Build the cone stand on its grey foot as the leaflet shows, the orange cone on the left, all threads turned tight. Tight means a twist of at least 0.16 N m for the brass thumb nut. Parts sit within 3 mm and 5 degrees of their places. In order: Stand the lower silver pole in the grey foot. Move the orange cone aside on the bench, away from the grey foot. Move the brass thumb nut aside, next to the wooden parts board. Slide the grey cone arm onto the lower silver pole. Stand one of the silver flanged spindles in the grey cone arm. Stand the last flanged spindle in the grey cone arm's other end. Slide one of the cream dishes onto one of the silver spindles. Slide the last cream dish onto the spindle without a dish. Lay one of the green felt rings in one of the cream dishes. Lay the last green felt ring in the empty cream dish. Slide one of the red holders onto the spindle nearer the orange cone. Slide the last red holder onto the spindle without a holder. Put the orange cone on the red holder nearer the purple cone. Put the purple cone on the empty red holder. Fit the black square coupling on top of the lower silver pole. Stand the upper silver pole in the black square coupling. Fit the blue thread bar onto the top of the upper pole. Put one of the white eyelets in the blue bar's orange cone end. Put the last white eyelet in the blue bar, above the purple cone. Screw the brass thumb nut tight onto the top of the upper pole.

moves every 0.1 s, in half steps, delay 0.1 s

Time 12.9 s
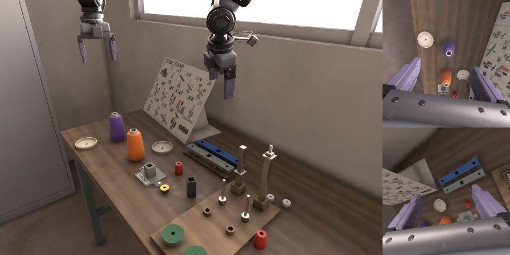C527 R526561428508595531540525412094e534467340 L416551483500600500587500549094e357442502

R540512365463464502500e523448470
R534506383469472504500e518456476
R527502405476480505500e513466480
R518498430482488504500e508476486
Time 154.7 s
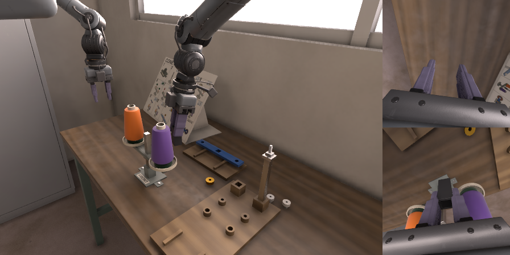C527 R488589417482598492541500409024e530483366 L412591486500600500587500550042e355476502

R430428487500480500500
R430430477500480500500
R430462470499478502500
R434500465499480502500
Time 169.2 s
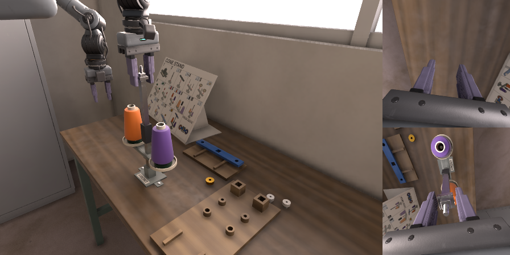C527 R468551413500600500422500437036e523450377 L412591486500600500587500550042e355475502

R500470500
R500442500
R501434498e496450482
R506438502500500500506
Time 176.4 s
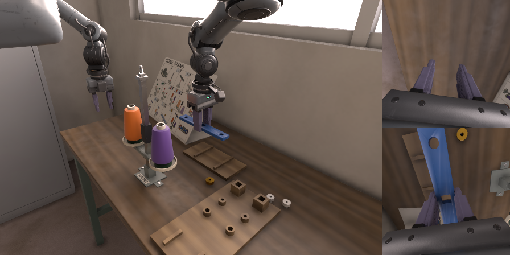C527 R510594433501600501425501434032e528492370 L412601486500600500587500550042e355486502

R454422478e510450497
R454422478e506434499
R453422479e495414506
R453424479499502502500e494414505
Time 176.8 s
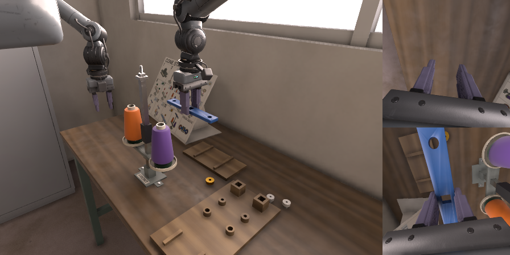C527 R500576428500600501425501434032e531480368 L412601486500600500587500550042e355486502

R453424477e486420505
R453422477e487424500
R454422478e484430498
R456420479e477422497
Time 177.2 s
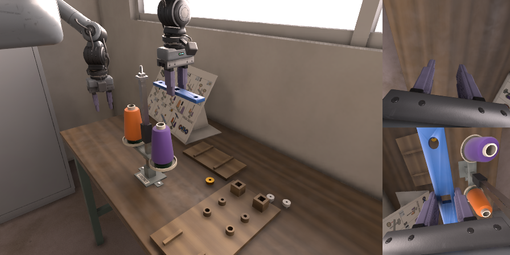C527 R489559424500600501424501435032e529461369 L412601486500600500587500550042e355486502

R454422478497502500500e479430494
R454420478e482442491
R451426478e477438490
R442460474500502500500e470448503
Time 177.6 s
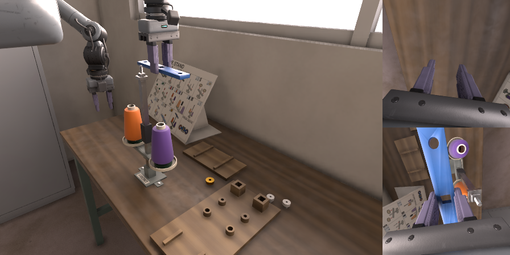C527 R479542419500600500423500436032e525446367 L412601486500600500587500550042e355486502

R436500472e476480519
R457522480e489506522
R486526495e499514514
R500518500
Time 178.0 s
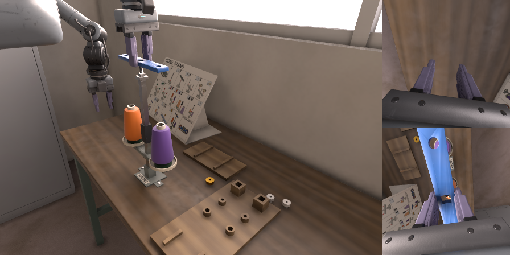C527 R468539413501600500423501436032e520440370 L412601486500600500587500550042e355486502

hold
hold
hold
R502504501
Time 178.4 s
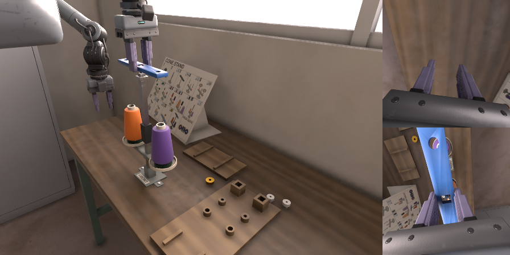C527 R468541413500600500423500436032e520442370 L412601486500600500587500550042e355486502

R500510503500502500500
R499510502
R500506500
R500506500
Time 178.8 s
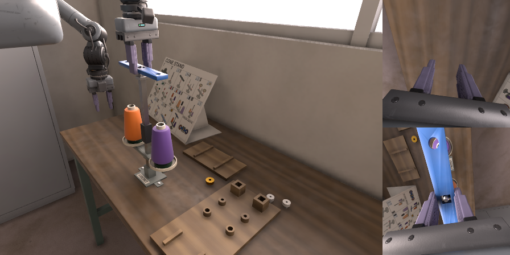C527 R468543413500600500422500437032e520443371 L412601486500600500587500550042e355486502

R500508500
R500512500
R500512500
hold
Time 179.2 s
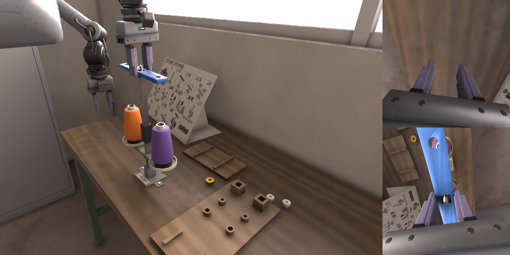C527 R468545413500600500422500437032e520444372 L412601486500600500587500550042e355486502

hold
hold
R502500501500500500510
hold
hold
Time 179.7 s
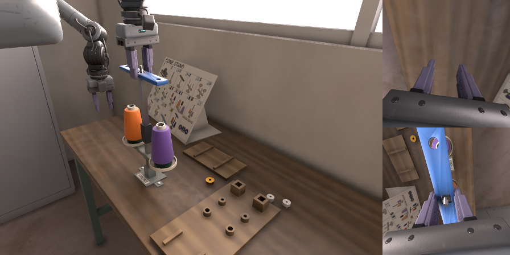C527 R468546413500600500422500437032e520445372 L412601486500600500587500550042e355486502

hold
hold
hold
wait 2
R500482500
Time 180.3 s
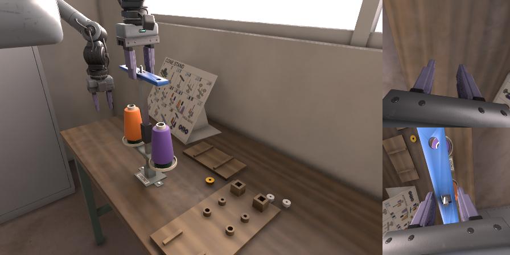C527 R468546413500600500422500437042e520445372 L412601486500600500587500550042e355486502

R500462500
R501454498
R505456496500498500494
R537466488500482500500e514472455
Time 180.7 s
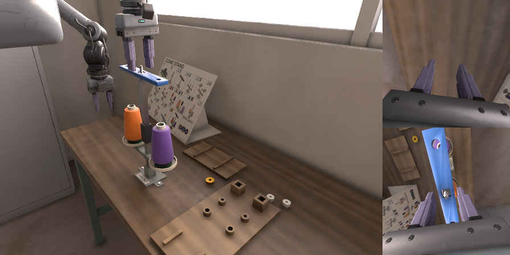C527 R468539413500600500422500437042e520441370 L412601486500600500587500550042e355486502

R573478477499464502500
R591502473499454502500
R592526472500452500500
R585542474501456498500
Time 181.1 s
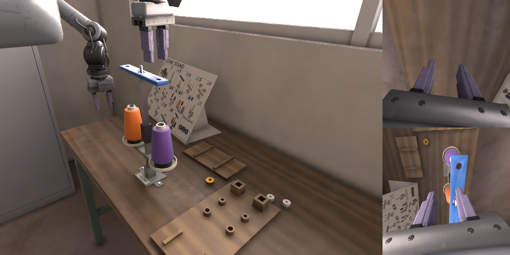C527 R481535409499600500439499421036e526438357 L412601486500600500587500550042e355486502

R579552475501460498500
R571566479498464499500e525530471
R566576480498466499500e520536483
R562580482501468498500e520540483
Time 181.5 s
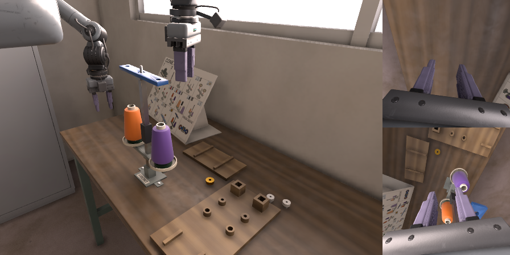C527 R499547404500600500466500406036e533444347 L412601486500600500587500550042e355486502

R562580482501468498500
R563578480500468500500
R563576480500468500500
R562576482501468498500e520562477
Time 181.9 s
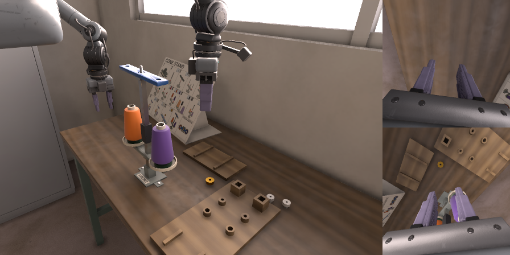C527 R513565399500600499491499400036e538454343 L412601486500600500587500550042e355486502

R562576482501468498500e523584463
R562578482500468500500e518588463
R562578482500468500500e511576468
R562576482501468498500e505564474 Le500500500
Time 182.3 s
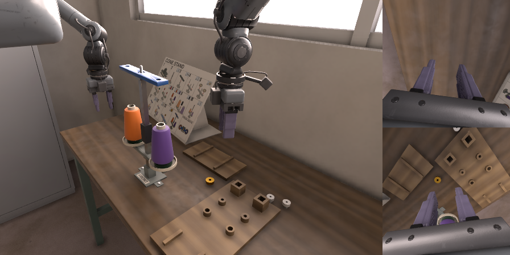C527 R527582395500600499515499401036e542471337 L412601486500600500587500550042e355486502

R562576482501468498500e501552486
R562578482500468500500e498554486
R562576482500468500500e496554489
R562576482501468498500e494556495
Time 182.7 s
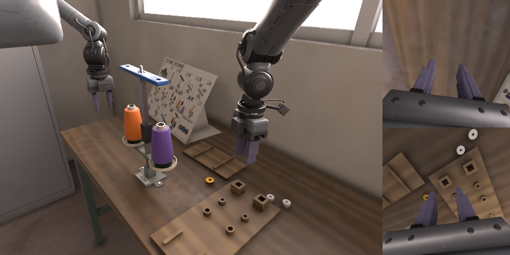C527 R541599391500600499539500408036e542484333 L412601486500600500587500550042e355486502

R562576482501468498500
R562578482500468500500
R558572483500470500500
R536542489501482498500
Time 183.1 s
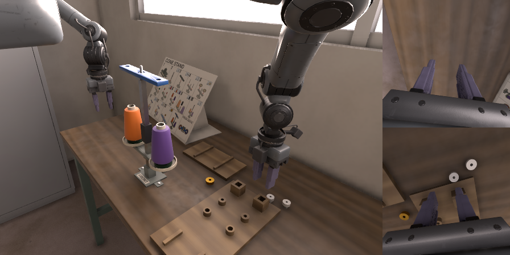C527 R555617386500600499560500420036e541496335 L412601486500600500587500550042e355486502

R512512497
hold
R500500500500500500500
hold
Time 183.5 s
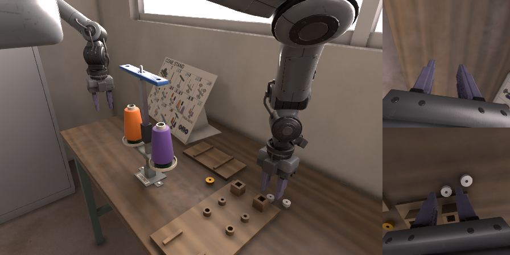C527 R560622385500600500566500425036e539499337 L412601486500600500587500550042e355486502

R499500502500500500497
R500508500
R502518501
R502524501
R499524502
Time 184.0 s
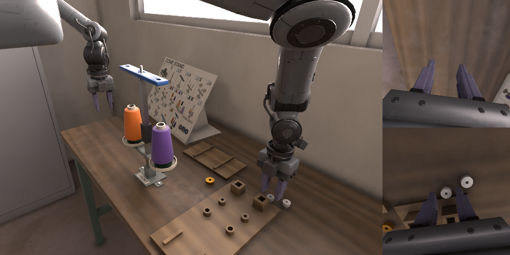C527 R560624385500600500566500425034e539500338 L412601486500600500587500550042e355486502

R500516500
hold
hold
R500500500500500500467
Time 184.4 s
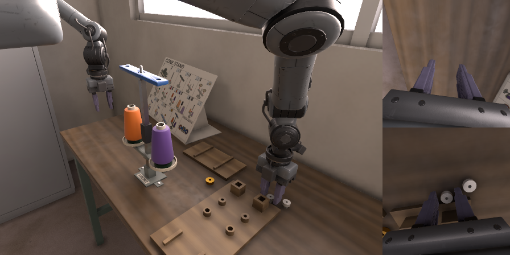C527 R560628385500600500566500425033e538503340 L412601486500600500587500550042e355486502

hold
hold
hold
hold
hold
